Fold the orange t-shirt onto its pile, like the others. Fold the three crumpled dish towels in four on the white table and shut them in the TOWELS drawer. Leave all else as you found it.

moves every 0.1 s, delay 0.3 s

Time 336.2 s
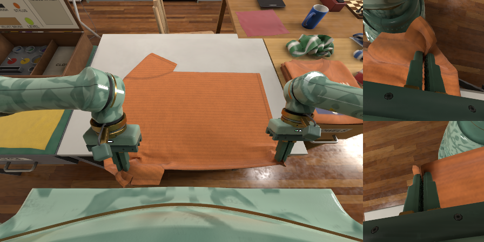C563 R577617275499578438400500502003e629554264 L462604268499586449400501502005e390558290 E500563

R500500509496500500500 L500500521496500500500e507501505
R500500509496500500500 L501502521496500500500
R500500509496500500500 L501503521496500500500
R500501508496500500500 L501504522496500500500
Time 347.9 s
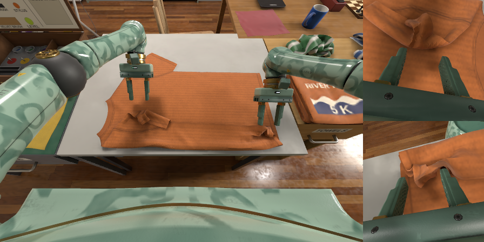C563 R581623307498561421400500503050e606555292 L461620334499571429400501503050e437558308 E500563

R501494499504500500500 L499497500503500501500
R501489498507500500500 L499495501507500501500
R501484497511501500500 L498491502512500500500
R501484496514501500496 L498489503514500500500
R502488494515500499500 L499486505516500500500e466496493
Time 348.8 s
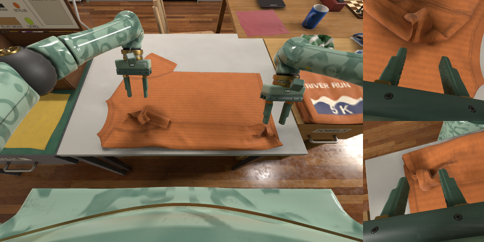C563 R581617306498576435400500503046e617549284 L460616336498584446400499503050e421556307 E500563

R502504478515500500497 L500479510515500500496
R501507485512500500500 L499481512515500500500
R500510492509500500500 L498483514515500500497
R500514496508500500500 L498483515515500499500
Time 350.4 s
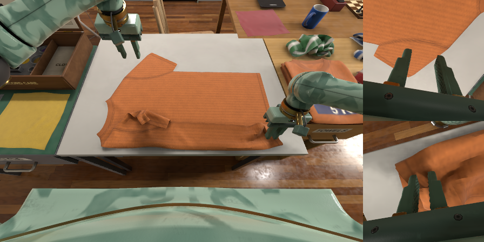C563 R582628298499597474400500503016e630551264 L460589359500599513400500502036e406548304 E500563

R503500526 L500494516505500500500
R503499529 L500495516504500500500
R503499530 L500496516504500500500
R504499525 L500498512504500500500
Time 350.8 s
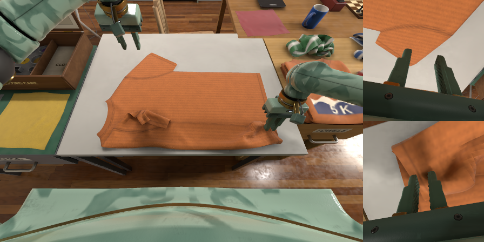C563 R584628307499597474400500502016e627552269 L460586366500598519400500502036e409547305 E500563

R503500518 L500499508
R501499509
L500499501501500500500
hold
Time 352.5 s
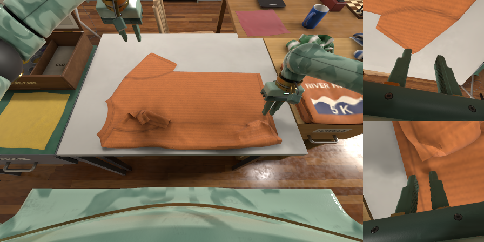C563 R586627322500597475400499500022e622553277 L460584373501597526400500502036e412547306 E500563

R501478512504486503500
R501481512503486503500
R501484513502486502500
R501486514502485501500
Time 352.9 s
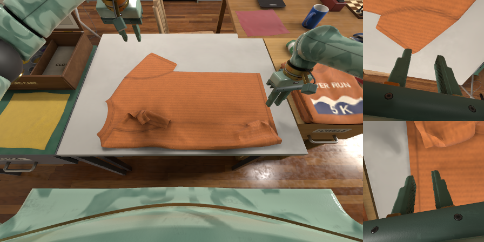C563 R586617327499598481402495481026e623550276 L460584373501597526400500502036e412547307 E500563

R501486513502485501503
R501487513502485502500
R501487514502485502500
R501488515501485502500
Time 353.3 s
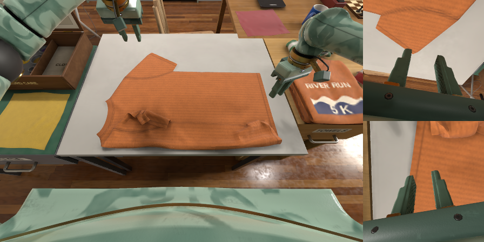C563 R587610333500599484408494460028e622548278 L460584373501597526400500502036e412547306 E500563

R501488514501485501500
R501489514502486501500
R500490515502486502500
R501490516502485502500
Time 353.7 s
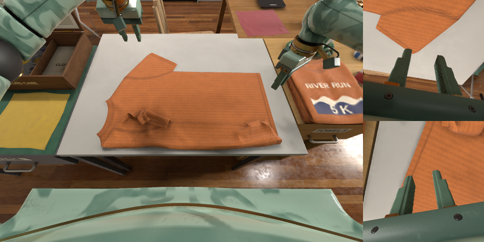C563 R588605339500599486420492441029e620547282 L460584373501597526400500502036e412547307 E500563

R500491516502485502503
R501492516502485501500
R501493516502485501500
R501494517502485501500
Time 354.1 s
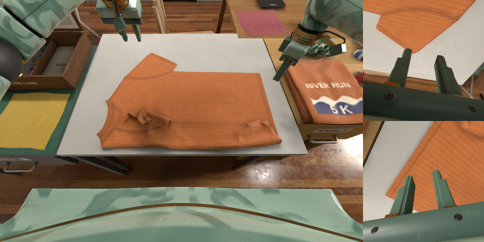C563 R588601346500599488434491425029e616546285 L460584373501597526400500502036e412547306 E500563

R500496516502486502500
R500496517502486502500
R501497517502486501500
R500498514501488501500
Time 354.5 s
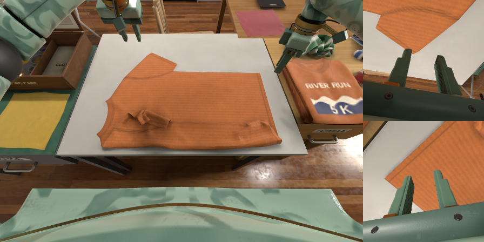C563 R588598353500600490453492412032e612546290 L460584373501597526400500502036e412547307 E500563

R500499509501492501500
R500499505501496500500
hold
hold
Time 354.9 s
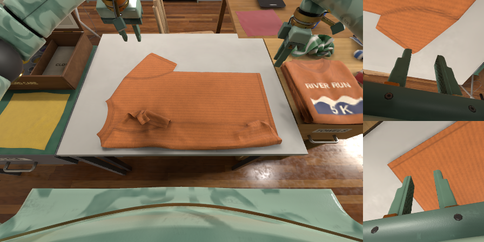C563 R589597359500600491470492405032e607547294 L460584373501597526400500502036e412547306 E500563

hold
R500502499 L500502499
R500509500e501511501 L500509500e499508502
R500518500e503520502 L500518500e496514505
R500526501499500500500e505525503 L500526501499500500500e494519506
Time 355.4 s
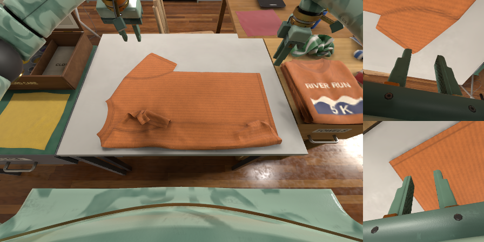C563 R589597360500600492472493404032e606547295 L460584373501597526400500502036e412547306 E500563

R501527501e506526503 L500527501e493520506
R500523500e507525502 L500524500e493520506
R500520499e508522502 L500520499e493518506
R500519499e508521502 L500519499e493517506
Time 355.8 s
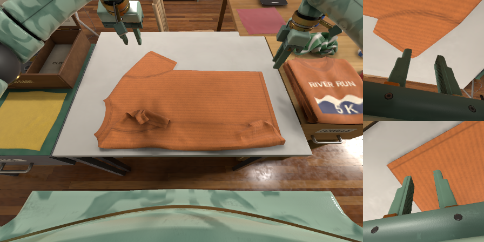C563 R589599358500600492472492404032e607549293 L460587371501597525400500502036e411547305 E500563

R500519499e508521502 L500519499e492516506
R500515499e509519502 L500515499e492513507
R500507499501500500500e508512501 L500507498501500500500e492506505
L500500499e495499502
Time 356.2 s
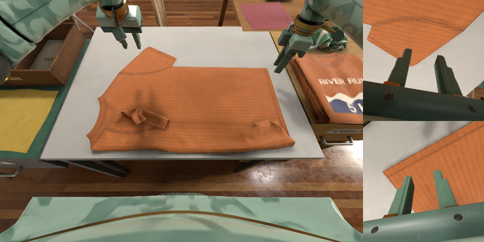C563 R589600353500600492472492404032e610549289 L460587367500597525400500502036e408545303 E500563

hold
hold
L500501499
hold
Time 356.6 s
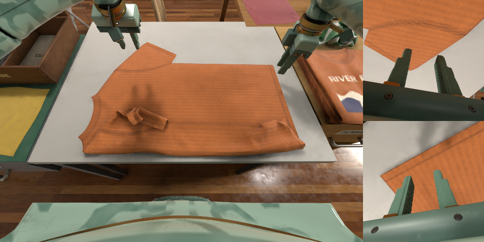C563 R589596349500600493472493404032e613547286 L460584362500597526400500502036e405541301 E500563

R500500502500499500500 L500502504
R500502506500497501500 L500507512501500500500
R500505511500495501500 L500514522502500500500
R501508516500493500500 L500519531
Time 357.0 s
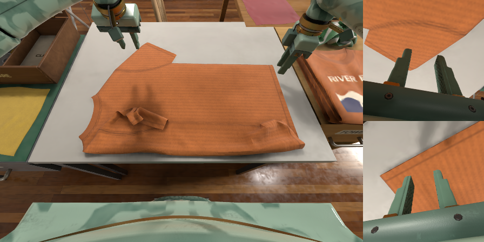C563 R589597350500600492472493404032e613547286 L460584362500597526400500502036e405541301 E500563

R501508519501491500500 L500521535503500500500
R501508520501491501500 L500522537504500500500
R501508519501491501500 L500522538504501500500
R501508519501491500500 L500521538504501500500
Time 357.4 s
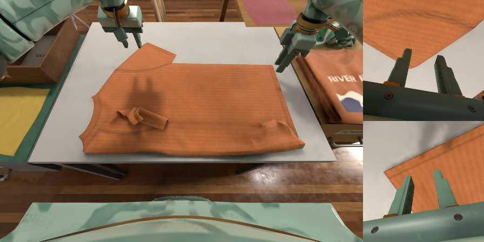C563 R589598354500600492478492403032e609549289 L460589371501596527400500502036e410544304 E500563

R501508517501492500500 L500519533504500500500
R501505513501494500500 L500515524
R501503508 L500508515
R500500503500499500500 L500502506502500500500
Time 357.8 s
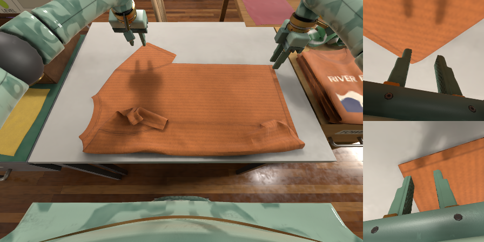C563 R589602362499600492491492401032e600550295 L461598387501595531400500503036e424548307 E500563

R500499500500499500500
R499499499
hold
hold
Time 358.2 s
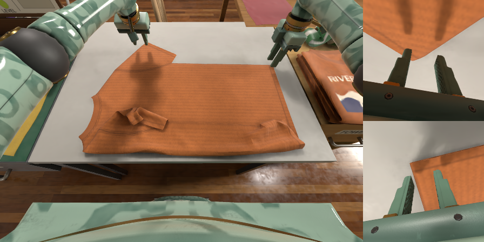C563 R590604367499600493497492400032e594550298 L461603394501594533400500503036e434548308 E500563

R501502500 L501502500
R502504500 L502505500
R503507501 L504507500
R504508501 L504508500
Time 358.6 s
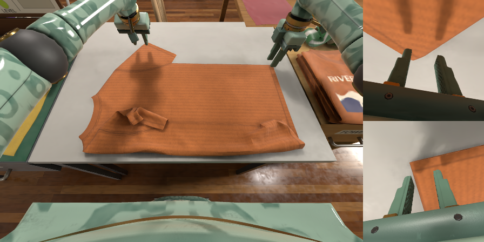C563 R590604366499600493498493400032e595550298 L461603394501594534400500503036e433548308 E500563

R504507501 L504507500
R503505501 L502505499
L501502499
hold
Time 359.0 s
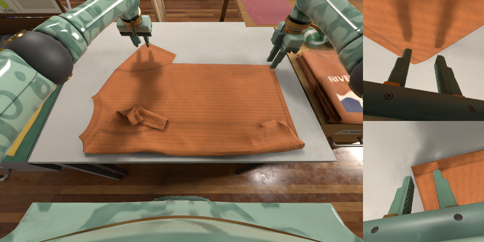C563 R591607367499600493498493400032e593550299 L462606395501594534400500503036e436549308 E500563

hold
hold
R500500499 L500500500
R500501499 L500501500
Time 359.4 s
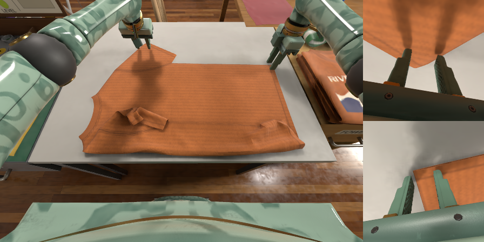C563 R592608367499600493498493400032e592551299 L463608394501594534400500503036e437549308 E500563

R500502500 L500502499
R500503500 L500503499
R499503499 L500503499
R500502499 L500503499
R500502500 L500502499
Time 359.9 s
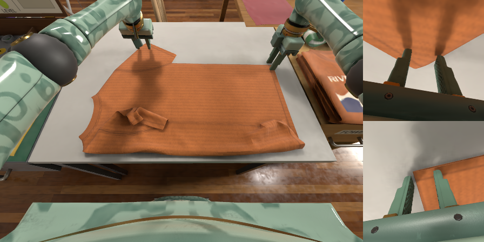C563 R592609367499600493498493400032e592551299 L463608395501594534400500503036e437550308 E500563

R500502500 L500502499
R500503499 L500503500
R500503499 L500504500
R500503499500500500496 L500503500500500500492
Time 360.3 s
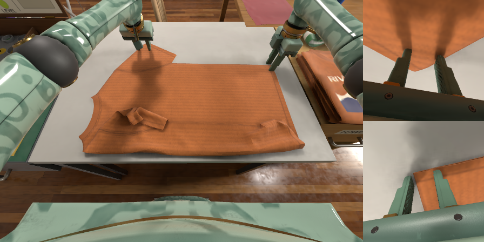C563 R592610367499600493498493400031e592552299 L463610394501594534400500503036e437550308 E500563

L500504500
R500503498499500500494 L501503500500500501490
L501503500500500501496
R500503498500500500496 L501503500499500500492
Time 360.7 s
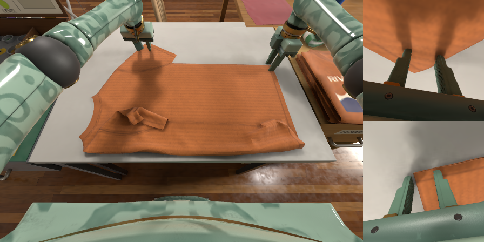C563 R592610368500600493498493400028e592552299 L463611395501594534400501503036e438551308 E500563

L501503500
R500503498500500500495 L502503500500500501496
hold
R500504498500500500497 L502503500500500500495
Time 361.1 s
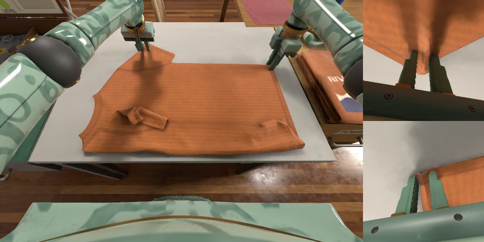C563 R592610367500600493498493400018e593552299 L464611395501594534400501503019e439550308 E500563

R500503498 L502503499
R501503498500500500497 L502503499500500500497
R501503498 L502503500
R500504498
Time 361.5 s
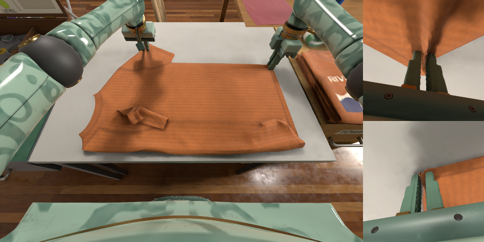C563 R592610367500600493498493400009e594552299 L464611395501594534400500502009e440550308 E500563

R500504498 L502503500
R500503498
hold
hold
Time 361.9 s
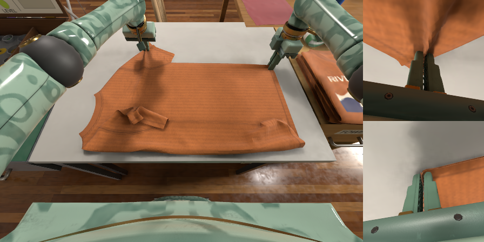C563 R592610366500600494498494400005e595553298 L465611395501594534400500502004e440550308 E500563

hold
L501502500
hold
hold
hold
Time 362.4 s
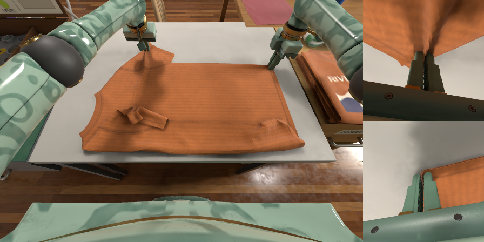C563 R592610366500600494498494400005e595553298 L465611395501594534400500502004e440550308 E500563

hold
R501500498 L500498498
R501497496501501501500 L500493495
R501492495502501501500 L499486492
R501488494503500500500 L500481489
R500487493504500500500 L500480488
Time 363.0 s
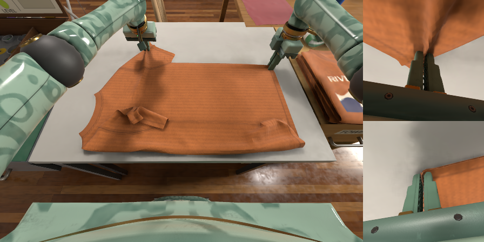C563 R592610366500600493498493400005e596553297 L465610394501594534400500503004e440550308 E500563

R500488492504500500500 L500482488
R500489492503500500500 L500482487
R500490493503500500500 L500482486
R500490492503500500500 L499482486
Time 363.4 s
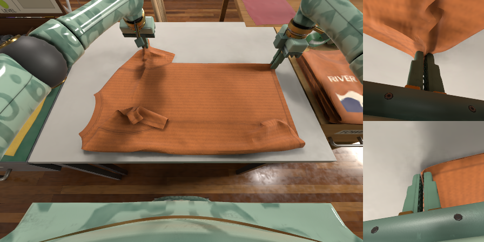C563 R592606363500600498497498400005e602553293 L465603390501594534400500502004e430550308 E500563

R500490492503500500500 L500482485501500500500
R500491491503500500500 L500482484
R500492491503500501500 L500483483
R500492491503500501500 L500484483
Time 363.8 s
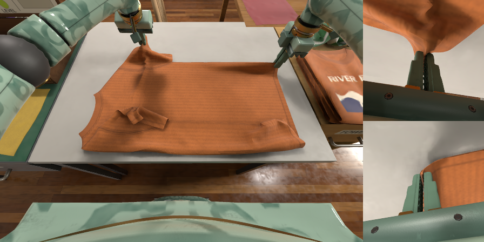C563 R592602360500600503497503400005e608552289 L465596385501594534400500503004e423549307 E500563

R500493491503500500500 L500485483501500500500
R500493490503500500500 L500486482
R500494490503500500500 L500488482
R500495490504500500500 L500490482500500500500
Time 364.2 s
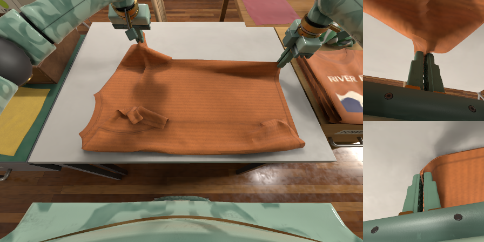C563 R592598357499600507497507400005e613552284 L465589378501593536400500503004e416547305 E500563

R500496491504500500500 L500493481501500500500
R500496490504500500500 L500495480502500500500
R500497490504500500500 L499496480503500500500
R500497490505500500500 L500496479504500500500
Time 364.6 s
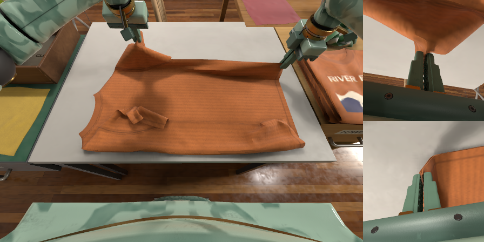C563 R591596353500599512497512401005e618551280 L465584371501593537400500503004e410545303 E500563

R500498490505500500500 L500496479504500500500
R501498489505500500500 L500497478504500500500
R500498489505500500500 L500498478504500500500
R500498489505500500500 L500498477504500500500
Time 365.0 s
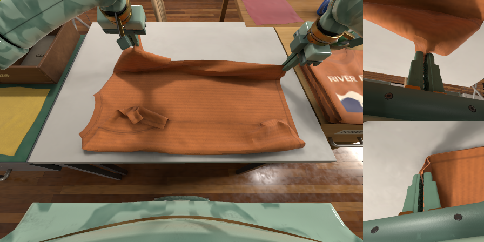C563 R591595349500598519497519402004e622551274 L464582363501591541400500503004e404545301 E500563

R500498489505500500500 L500498478503500500500
R500499491504500500500 L500499482502500500500
R500499494503500500500 L500499487502500500500
R500500497 L500500493
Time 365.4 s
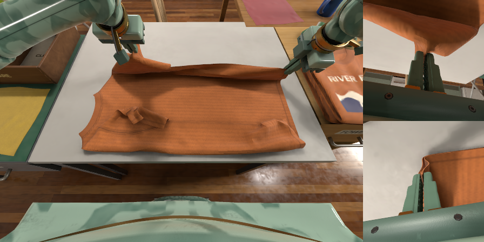C563 R591594344500597526497526403004e626551268 L464581353501588547400500502004e398545298 E500563

hold
hold
hold
hold
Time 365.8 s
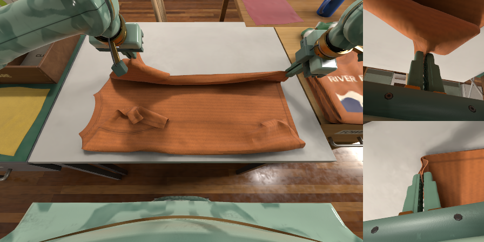C563 R591594342500595530497530405004e628550264 L464580348501587550400500502004e396545296 E500563

hold
hold
hold
hold
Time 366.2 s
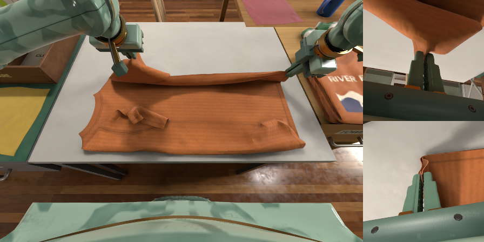C563 R591594342500595530497530405004e628550264 L464580348501587550400500502004e396545296 E500563

R500500500 Le499496499
Re499497499 L499500499e500495498
R500500499e498494498 L499500499e500495496
Re498493497 L500501499e501496495
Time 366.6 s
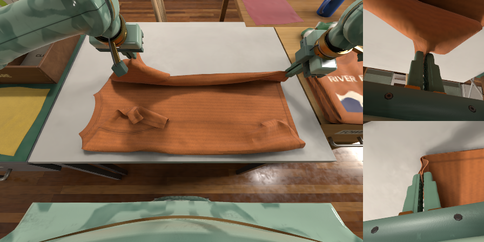C563 R591594342500595530497530405004e628550264 L464581348501587550400500503004e396545296 E500563

R500501499e497492497 Le502495494
Re496491497 L500501500e502494493
Re496490496 Le502492492
Re495489496 Le503491491
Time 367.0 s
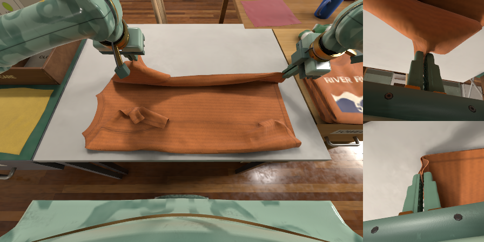C563 R591598344500595530497530405004e628552266 L464585350501587550400500502004e396546297 E500563

Re494488496 Le503490491
Re494487497 Le503490491
Re494488497 L500500499500501501500e503490491
Re494488497 L499500499e503489491
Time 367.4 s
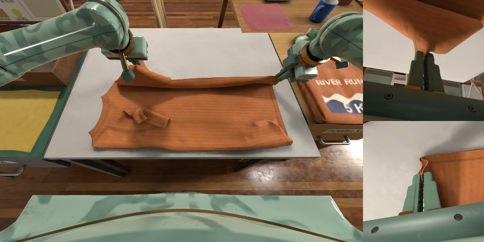C563 R591607348500595530497530405004e626556268 L464593354501587550400500502004e397551298 E500563

Re493488497 L499500499500500500500e503488491
Re493487497 Le504488491
Re493486497 L500499500e504488492
Re493488498 Le504488493
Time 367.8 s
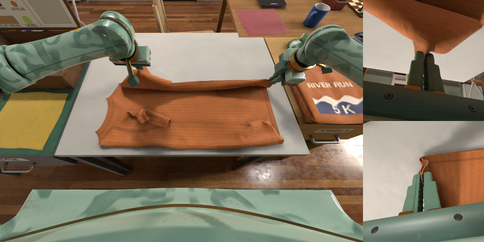C563 R591616352500595530497530405004e623560272 L464602358501587549400499503004e399556298 E500563

Re494490498 Le504489494
R500498500e495491498 L499499499e503491494
Re496492499 L499499499e502493495
Re497494499 Le502494497
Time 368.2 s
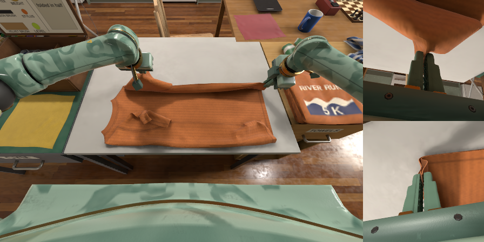C563 R591625356500595530497530405004e620564274 L464611362501587549400500503004e401560299 E500563

hold
Re499497499 L501498499e501497499
hold
hold
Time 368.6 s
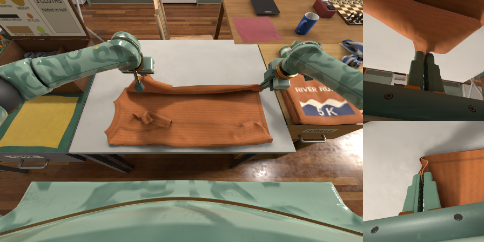C563 R591630358500595530497530405004e618565276 L464616364501587549400500503004e402561299 E500563

hold
hold
hold
hold
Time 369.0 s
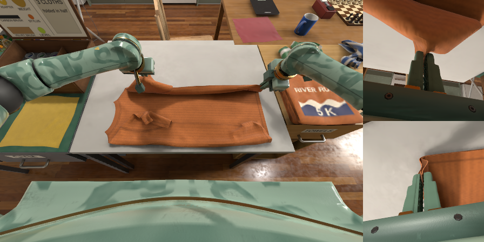C563 R591630358500595530497530405004e618565276 L464617364501587549400500503004e402562299 E500563

hold
L499499500
hold
hold
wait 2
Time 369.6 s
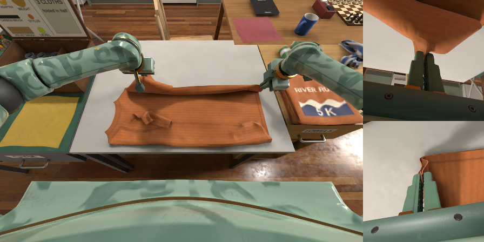C563 R591630358500595530497530405004e618565276 L464616364501587549400500503004e402561299 E500563

hold
R500499497502500500500 L500500494502500500500
R500499494504500500500 L500500489503500500500
R500500491507500499500 L500501483504500500500
R500500490508501499500 L500502480505500500500
R500500488508501500500 L500503477506500500500
